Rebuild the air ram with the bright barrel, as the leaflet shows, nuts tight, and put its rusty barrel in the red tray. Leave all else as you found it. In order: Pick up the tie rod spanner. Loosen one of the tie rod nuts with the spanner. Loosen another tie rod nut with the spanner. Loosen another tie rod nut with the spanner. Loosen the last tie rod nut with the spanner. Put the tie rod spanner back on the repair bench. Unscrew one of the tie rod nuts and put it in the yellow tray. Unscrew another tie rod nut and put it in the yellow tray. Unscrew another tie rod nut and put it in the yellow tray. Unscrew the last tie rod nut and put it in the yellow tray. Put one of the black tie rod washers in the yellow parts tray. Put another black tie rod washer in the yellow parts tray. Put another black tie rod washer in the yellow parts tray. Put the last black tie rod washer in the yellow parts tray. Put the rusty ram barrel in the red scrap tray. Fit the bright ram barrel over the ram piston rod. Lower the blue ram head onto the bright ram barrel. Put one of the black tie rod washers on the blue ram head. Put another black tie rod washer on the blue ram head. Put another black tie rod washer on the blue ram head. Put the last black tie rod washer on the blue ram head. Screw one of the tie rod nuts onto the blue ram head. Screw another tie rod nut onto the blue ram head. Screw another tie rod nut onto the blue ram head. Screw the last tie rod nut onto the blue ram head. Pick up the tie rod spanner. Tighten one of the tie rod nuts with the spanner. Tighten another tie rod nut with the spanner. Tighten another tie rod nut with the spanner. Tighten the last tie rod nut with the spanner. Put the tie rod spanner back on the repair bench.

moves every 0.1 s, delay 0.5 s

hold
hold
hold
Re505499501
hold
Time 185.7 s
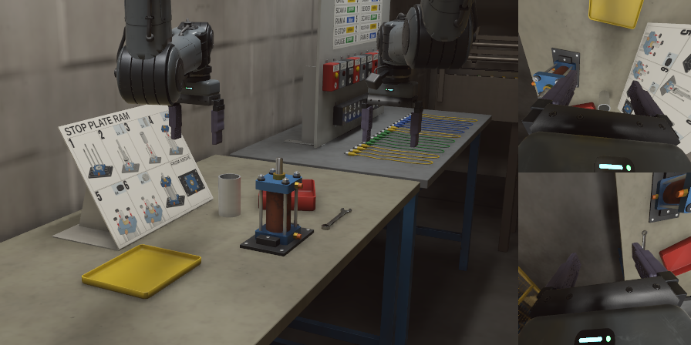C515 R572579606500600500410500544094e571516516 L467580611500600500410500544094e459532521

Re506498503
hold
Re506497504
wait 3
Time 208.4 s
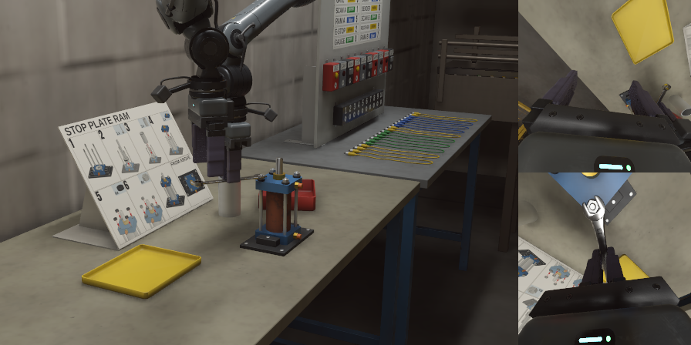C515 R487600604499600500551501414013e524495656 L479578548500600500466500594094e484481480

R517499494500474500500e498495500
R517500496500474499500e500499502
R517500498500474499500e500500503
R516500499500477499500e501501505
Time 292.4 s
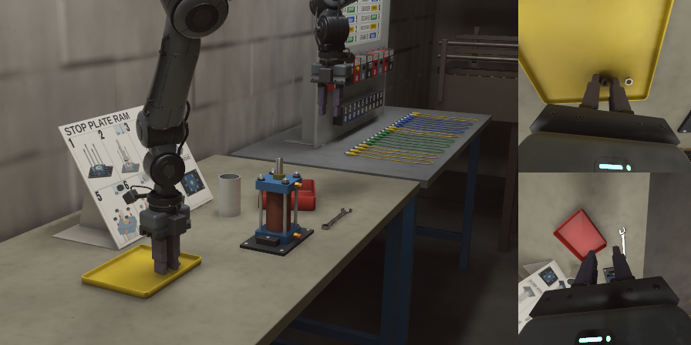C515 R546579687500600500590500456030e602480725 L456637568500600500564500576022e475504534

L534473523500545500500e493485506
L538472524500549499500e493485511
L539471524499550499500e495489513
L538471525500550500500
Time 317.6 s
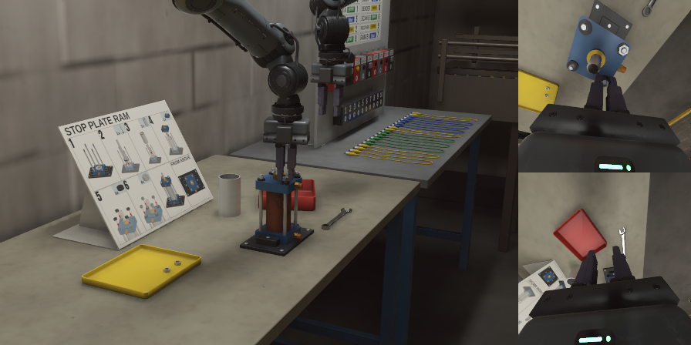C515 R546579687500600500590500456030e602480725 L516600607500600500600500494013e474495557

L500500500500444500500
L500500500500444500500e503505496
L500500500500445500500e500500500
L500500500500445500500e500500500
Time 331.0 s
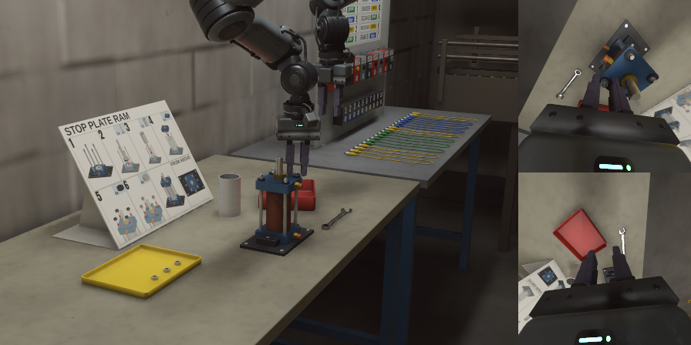C515 R546579687500600500590500457030e602480725 L523601621500600500400500503021e485508562

L501500500500555500500e498480517
L500499500500555500500
L499499500500554500500
L500500500500554500500
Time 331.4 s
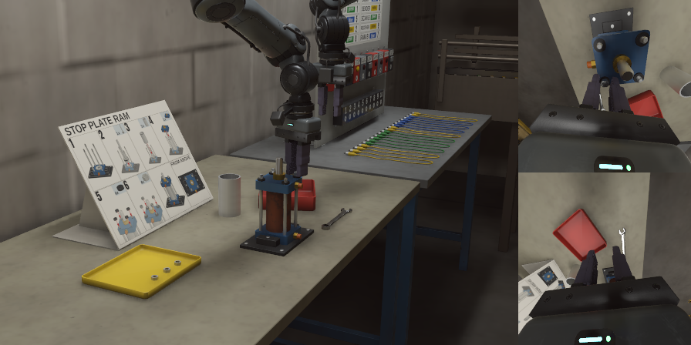C515 R546579687500600500590500457030e602480725 L523601621500600500435499576021e481500568

L500500500500554500500e502489510
L500500500500555500500e501497503
L500500500500555500500e501501500
L500500500500554500500e501500501
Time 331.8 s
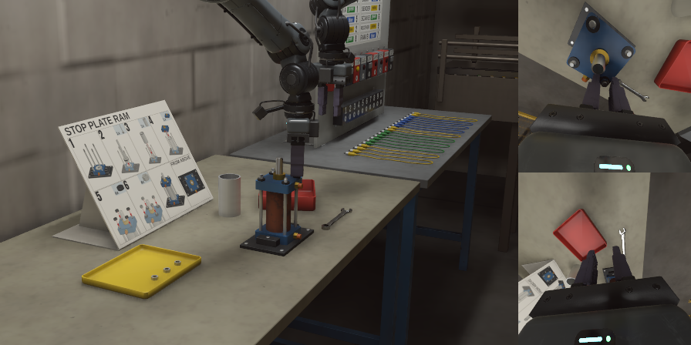C515 R546578687500600500590500457030e602480725 L523601621500600500513500599021e480491575

L500500500500554500500e500501500
L500500500500555500500e500502499
L500500500500555500500e500502498
L500500500500554500500e500501499
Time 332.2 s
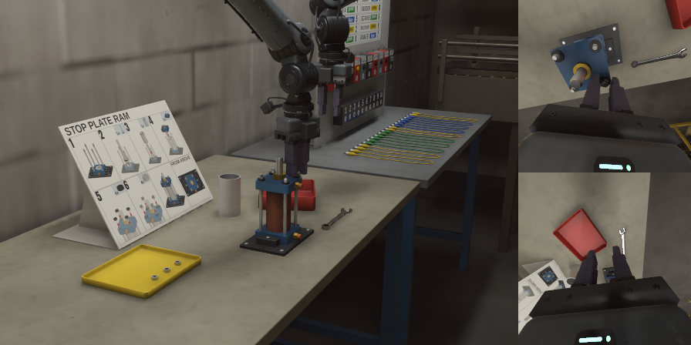C515 R546578687500600500590500457030e602480725 L523601621500600500583500556021e481486579

L500500500500554500500e500499501
R500500500 L500500500500555500500e500498502
L500500500500555500500e500499500
L500500500500555500500
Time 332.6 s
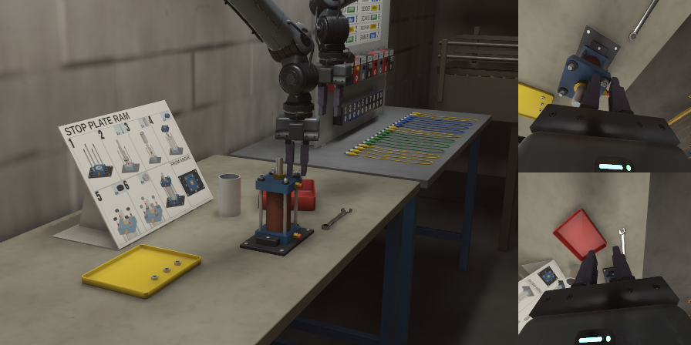C515 R546578687500600500590500457030e602480725 L523601621500600500597500476021e481486579

L500500500500554500500e503485513
L500499501500554500500
L500500500500551500488
L500500500500532500500
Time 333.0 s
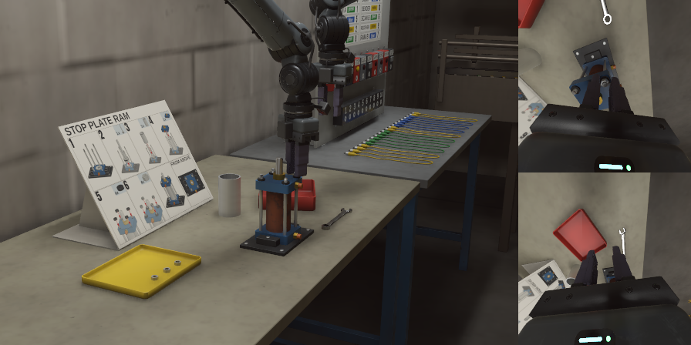C515 R546578687500600500590500457030e602480725 L523601621500600500547500412021e481486579

hold
hold
L499500500500500500500
hold
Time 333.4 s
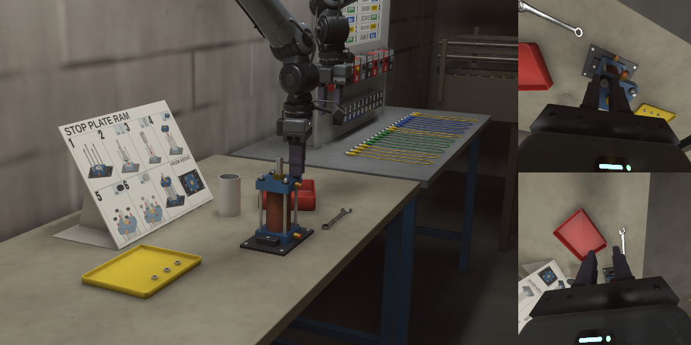C515 R546579687500600500590500457030e602480725 L523601621500600500467500406021e482481584

L499500500500496500500
L500500500500475500496
L500500500500453500500
L500500500500443500500
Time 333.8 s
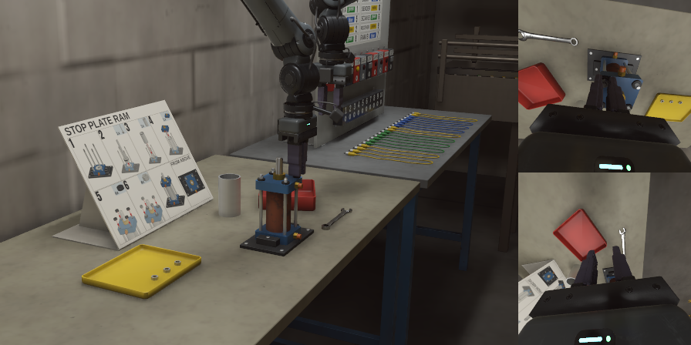C515 R546578687500600500590500457030e602480725 L523601621500600500450500413013e483477587

L499500500500441500500
L499500500500442500500
L500500500500442500500
L500500500500441500500
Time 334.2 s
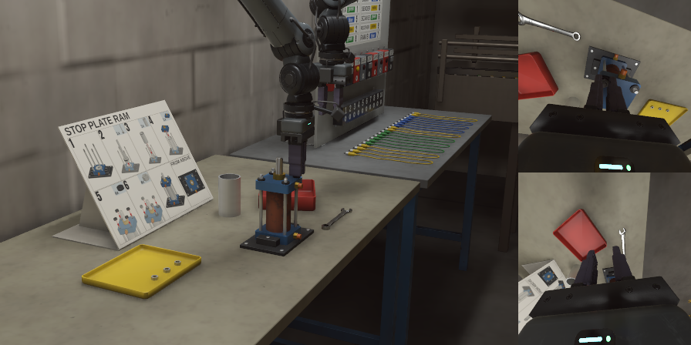C515 R546578687500600500590500457030e602480725 L523601621500600500474500403013e483479586

L500500500501442500500
L500500500501442500500
L500500499500442500500
L500500499500442500500
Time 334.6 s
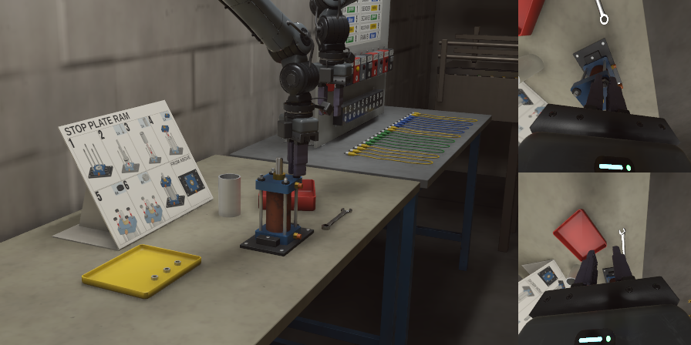C515 R546578687500600500590500457030e602480725 L523601621500600500559500419013e481489577

L500500499500442500500
L500500500500441499500
L500500500500441499500
L500500500500442500500
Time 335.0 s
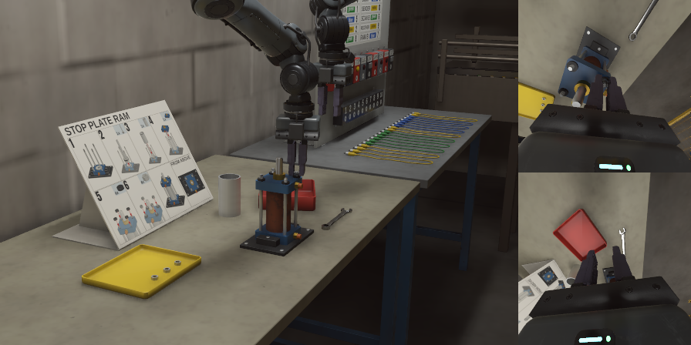C515 R546578687500600500590500457030e602480725 L523601621500600500600500497013e481498569

L500500500500442500500e505508494
L501500500500442500500e501501499
L501500500500442500500e501501499
L501500500500442500500e500500500
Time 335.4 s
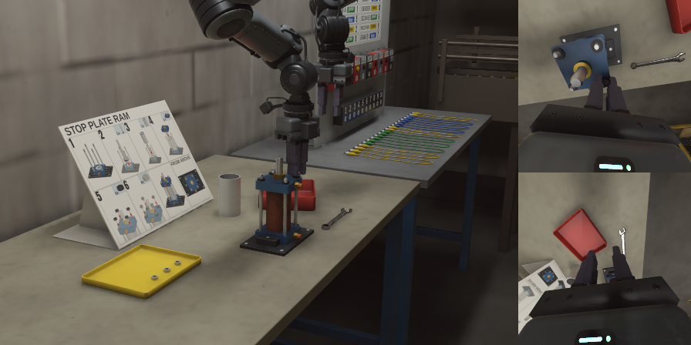C515 R546578687500600500590500457030e602480725 L523601621500600500565500576013e484507563

L501500500500441500500e499499501
L500500500500441500500e500501500
L500500500500442500500e500500499
L500500500501442500500e499498500
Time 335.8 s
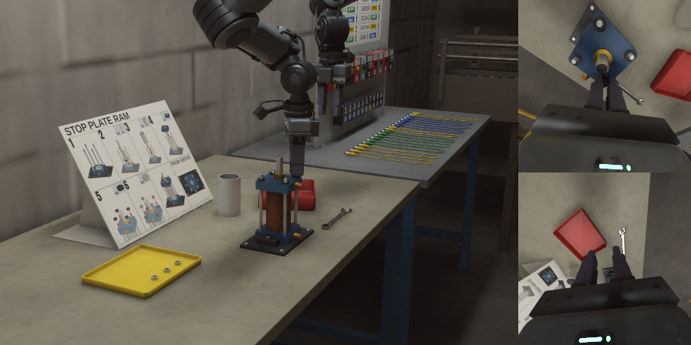C515 R546578687500600500590500457030e602480725 L523601621500600500481500598013e487511560

L500500500501441500500e499499500
L500500500500441500500e500501499
L500500500500442500500
L500500501500442500500
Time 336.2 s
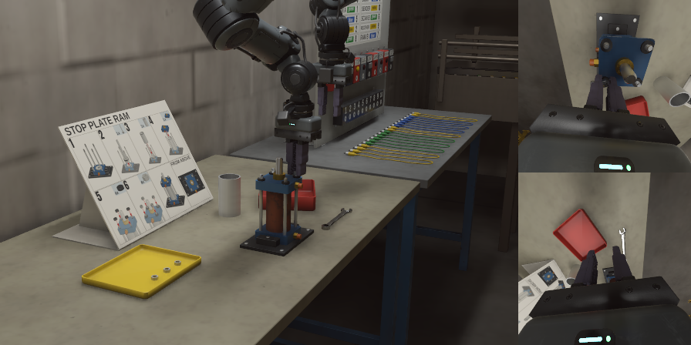C515 R546579687500600500590500457030e602480725 L523600621500600500411500546013e487511560

L500500500500445500510e509513492
L500500500501466500508
hold
L500500500500498500500
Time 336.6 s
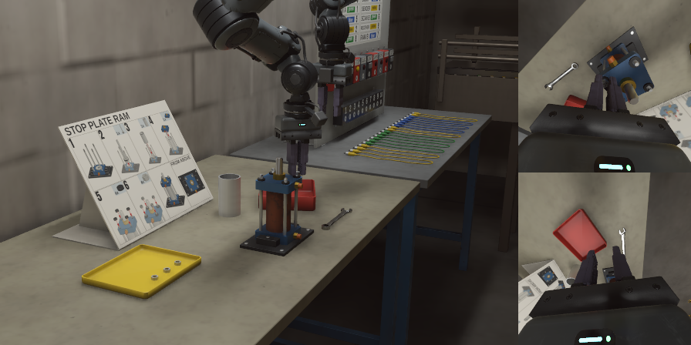C515 R546578687500600500590500457030e602480725 L523600621500600500408500460013e487511560

hold
hold
hold
hold
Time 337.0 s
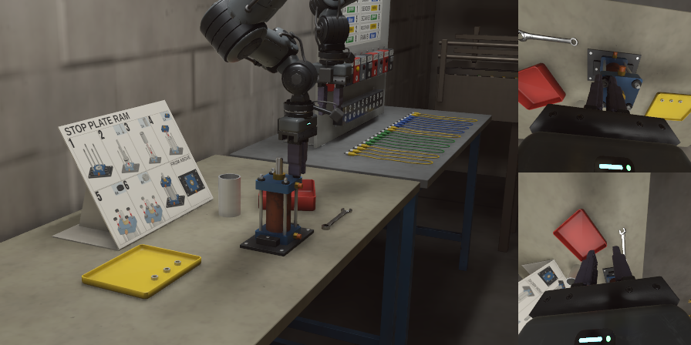C515 R546578687500600500590500457030e602480725 L523600621500600500450500413020e490516557

hold
L500499500500524500500e493491504
L500499500500547500500e484478513
L499500501500554500500
L499500500500554499500e489481512
L501500500500554499500
L500500500500555500500
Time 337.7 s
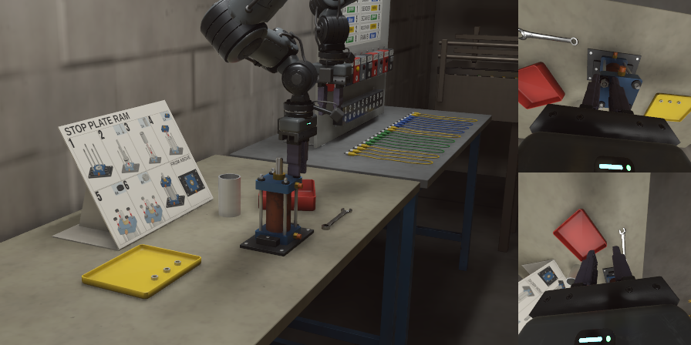C515 R546578687500600500590500457030e602480725 L523600621500600500451500413021e491516557

L500500500500555500500
L500499500500554500500
L500499500500554500500
L500500500500555500500
